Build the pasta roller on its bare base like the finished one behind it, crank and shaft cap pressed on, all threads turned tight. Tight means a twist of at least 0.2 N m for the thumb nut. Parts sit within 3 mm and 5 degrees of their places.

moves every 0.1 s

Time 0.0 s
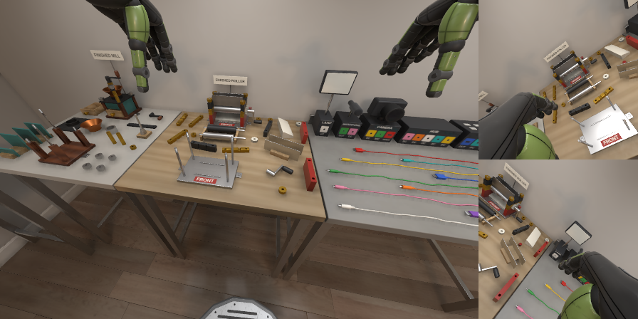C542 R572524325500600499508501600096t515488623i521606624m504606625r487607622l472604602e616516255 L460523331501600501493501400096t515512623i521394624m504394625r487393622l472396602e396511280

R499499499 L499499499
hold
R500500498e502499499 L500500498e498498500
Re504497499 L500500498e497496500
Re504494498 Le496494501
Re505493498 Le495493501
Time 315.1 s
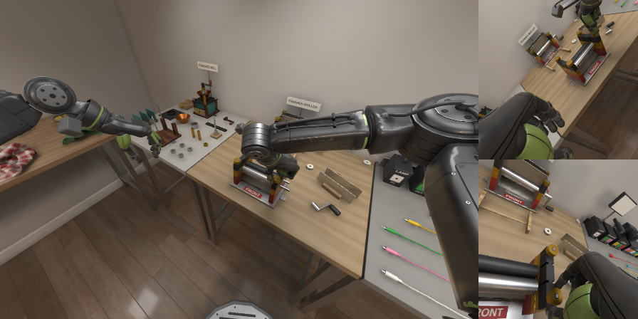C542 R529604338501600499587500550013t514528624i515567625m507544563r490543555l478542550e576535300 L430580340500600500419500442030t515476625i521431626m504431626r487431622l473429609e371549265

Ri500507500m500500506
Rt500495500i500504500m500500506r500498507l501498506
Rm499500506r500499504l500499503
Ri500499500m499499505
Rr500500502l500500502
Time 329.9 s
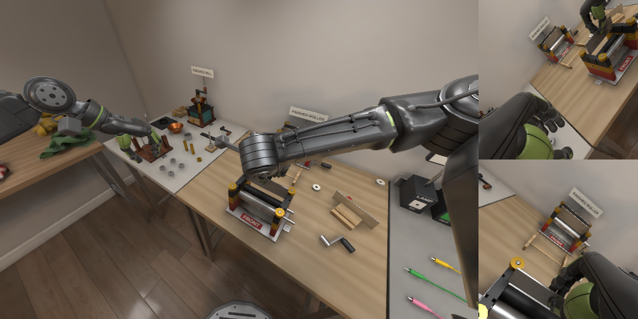C542 R518598331501600506555495584000t515539624i524552625m506552625r490543556l478541551e577528298 L430580339500600500419500442030t515476625i521431626m504431626r487431622l473429609e371548265

R503500500
R503500499
R502500498
R501500498
R500501497
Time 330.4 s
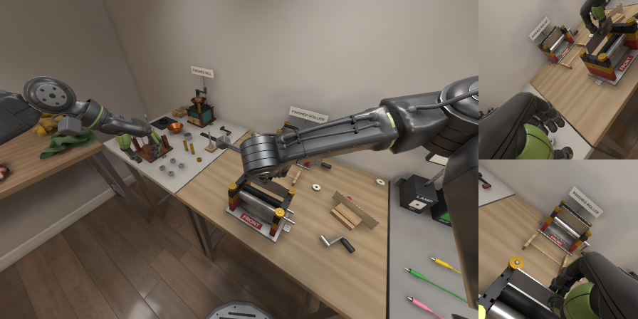C542 R519599331501600506555495584000t515539624i524552625m506552625r490543556l478541551e578529298 L430580339500600500419500442030t515476625i521431626m504431626r487431622l473429609e371548265

R500501498
R500501499
hold
R501500499
hold
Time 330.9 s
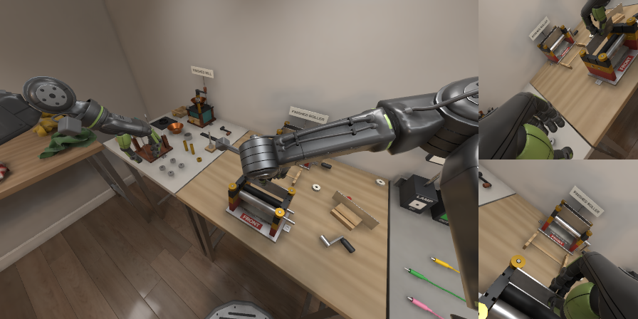C542 R519600331501600506555495584000t515539624i524552625m506552625r490543556l478541551e577529298 L430580339500600500419500442030t515476625i521431626m504431626r487431622l473429609e371548265

hold
hold
R501500499
R501503499
R501504499
R501504499
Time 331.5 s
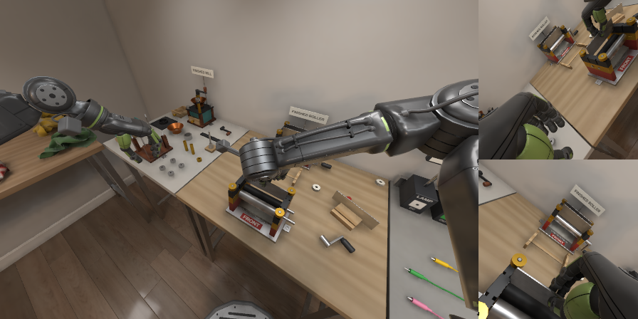C542 R519601331501600506555495584000t515539624i524552625m506552625r490543556l478541551e577530298 L430580339500600500419500442030t515476625i521431626m504431626r487431622l473429609e371548265

R501504499
R501504499
R501504499
R501504498e497501501
Re497498500
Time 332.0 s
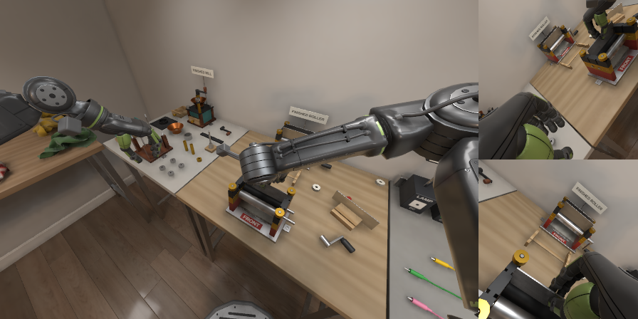C542 R519604331501600506555495584000t515539624i524552625m506552625r490543556l478541551e576531299 L430580339500600500419500442030t515476625i521431626m504431626r487431622l473429609e371548265

R501499499
hold
hold
hold
hold
hold
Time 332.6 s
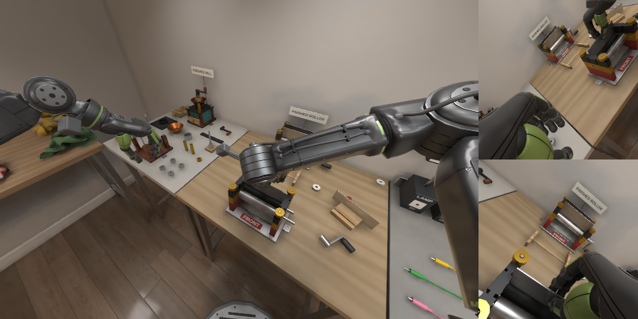C542 R519604331501600506555495584000t515539624i524552625m506552625r490543556l478541551e576531299 L430580339500600500419500442030t515476625i521431626m504431626r487431622l473429609e371548265

hold
hold
hold
hold
hold
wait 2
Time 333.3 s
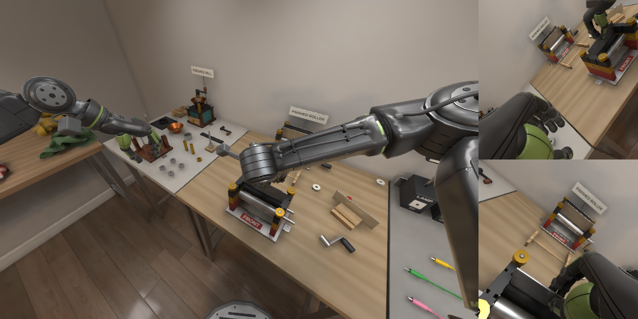C542 R519604331501600506555495584000t515539624i524552625m506552625r490543556l478541551e576531299 L430580339500600500419500442030t515476625i521431626m504431626r487431622l473429609e371548265

hold
hold
hold
hold
hold
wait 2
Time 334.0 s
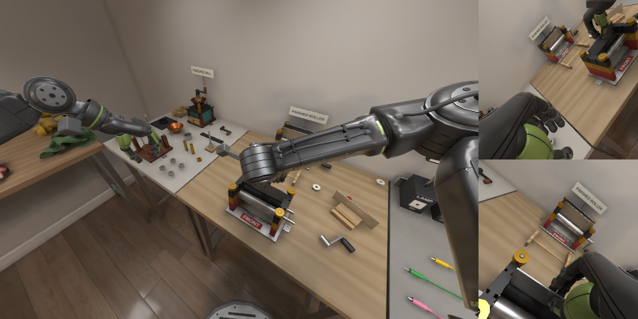C542 R519604331501600506555495584000t515539624i524552625m506552625r490543556l478541551e576531299 L430580339500600500419500442030t515476625i521431626m504431626r487431622l473429609e371548265

hold
hold
hold
hold
hold
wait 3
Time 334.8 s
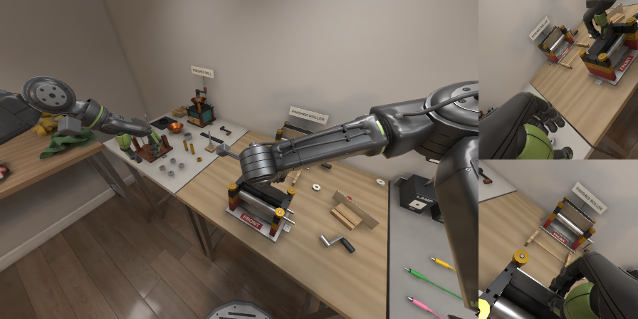C542 R519604331501600506555495584000t515539624i524552625m506552625r490543556l478541551e576531299 L430580339500600500419500442030t515476625i521431626m504431626r487431622l473429609e371548265

hold
hold
hold
hold
hold
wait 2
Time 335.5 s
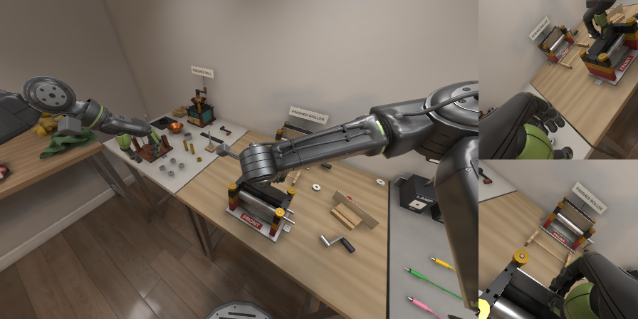C542 R519604331501600506555495584000t515539624i524552625m506552625r490543556l478541551e576531299 L430580339500600500419500442030t515476625i521431626m504431626r487431622l473429609e371548265

hold
hold
hold
hold
hold
hold
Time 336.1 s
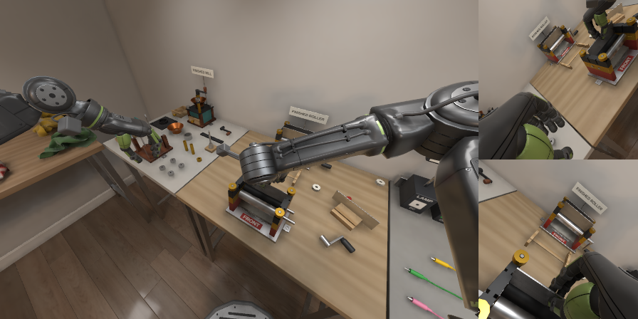C542 R519604331501600506555495584000t515539624i524552625m506552625r490543556l478541551e576531299 L430580339500600500419500442030t515476625i521431626m504431626r487431622l473429609e371548265

hold
Rt500508497i499497499m499496498
Rt500502500i500499500m500499500
Rt500498500i500502500m500502500
Rt500496500i500503500m500504500
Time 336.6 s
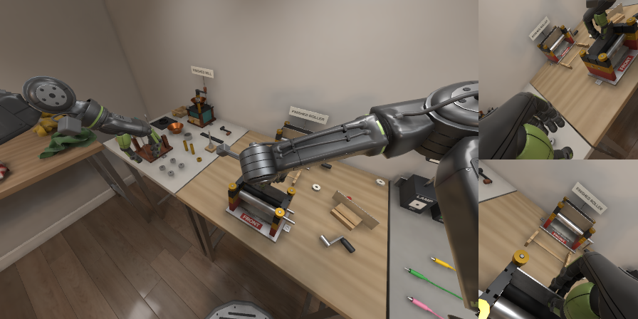C542 R519604331501600506555495584001t515538624i524553626m506553625r490543556l478541551e576531299 L430580339500600500419500442030t515476625i521431626m504431626r487431622l473429609e371548265

Rt500493500i501509500m500508500r500500501l500500501
Rt500493500i500509500m500508500r500500503l500499503
Rt500497500i500506500r500499503l501497504
Rr500498506l501498505
Rr500499504l500499503
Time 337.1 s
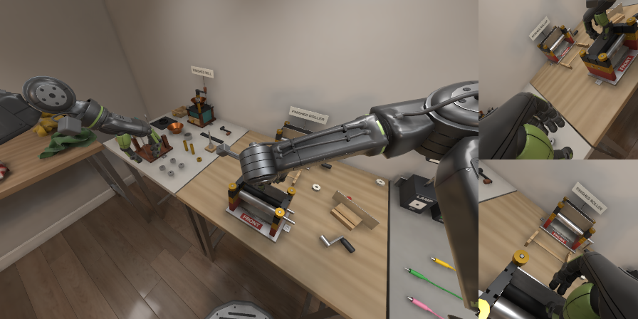C542 R519604331501600506555495584016t515531624i524562625m506562625r490541560l479539555e576531299 L430580339500600500419500442030t515476625i521431626m504431626r487431622l473429609e371548265

Rr500500504l500500502
R501495499r500500503l500500502
R501484499
R506476498500501500500t500499500i500501500m500501500r500500502l501500502
R522477497500504500500r500500502
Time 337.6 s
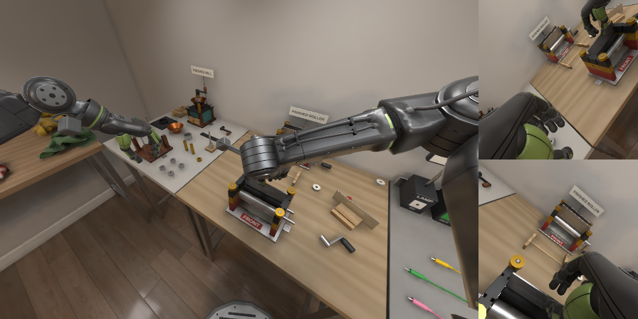C542 R519598331501600506555495583016t515532624i524562626m506562625r490541565l478539558e578528297 L430580339500600500419500442030t515476625i521431626m504431626r487431622l473429609e371548265

R538483497499506500500r500499501l500500502
R549491497499508501500l500500501e537496480
R554500496499509500500e540500478
R555506496499510500500e538507478
R553511496499510500500e536511478
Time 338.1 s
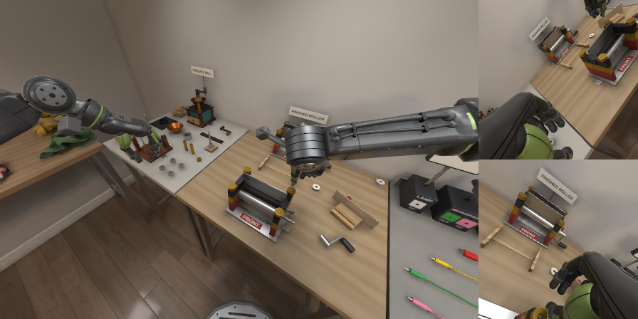C542 R545595330501600504567497574017t515531624i524563626m506563625r490540566l479539559e598527286 L430580339500600500419500442030t515476625i521431626m504431626r487431622l473429609e371548265

R551516496499509500500e534514478
R550519495499508500500e531515477
R551520496499509500500e528516476
R551520496499509500500e526516475
R551520496499509500500e524516474
